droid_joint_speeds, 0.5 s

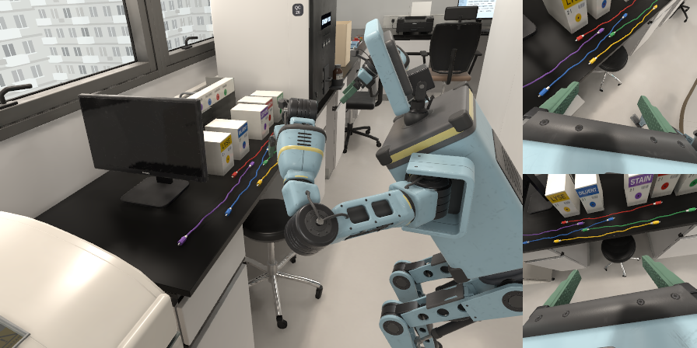R joints 141 61 -52 130 95 -104 59, 432 -255 1104, 65 13 -75, 18 -98 -1, 110. L joints 123 54 -48 120 99 -86 16, 484 175 1049, 39 -52 -76, -79 -61 1, 106. Torso joints 277. Base. Camera 75 1140 1504, 42 -79 -45, -90 -44 -6

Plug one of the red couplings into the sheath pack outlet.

[0.00, 0.00, 0.00, 0.00, 0.00, 0.00, 0.00, 0.00, -0.11, -0.42, -0.26, -0.27, -0.32, 0.20, -0.15, 0.55, -0.001, 0.000, 0.000, 0.000]
